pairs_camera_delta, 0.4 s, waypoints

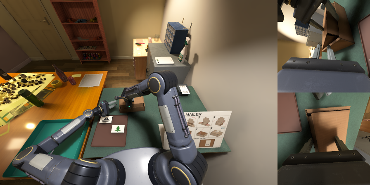R -85 97 832, -3 39 92, -9 -92 39, 75. L -206 93 814, 71 -32 63, 0 89 46, 22. Base. Head -6 48. Camera 781, 0 -67 -74

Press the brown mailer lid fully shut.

R: position x=+17 y=+17 z=-16 rotation rx=-3.1 ry=+0.1 rz=-0.1 grip=+1 | L: position x=-36 y=-33 z=-14 rotation rx=-20.5 ry=-3.4 rz=-2.7 | base forward=+0 left=+0 turn_left=+0.0 | head pan=+0.2 tilt=+0.0
